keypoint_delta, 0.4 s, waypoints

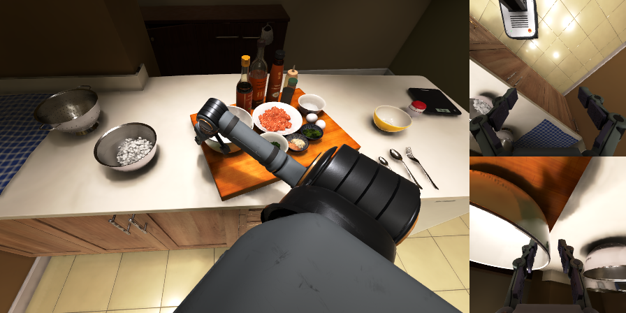R -109 522 492, -24 86 45, -79 10 -61, 40. L -485 260 -89, 0 100 0, -67 0 -74, 106. Camera 639, 0 79 61, 100 0 0

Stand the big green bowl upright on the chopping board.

R509468484531495525467504476 L500500500
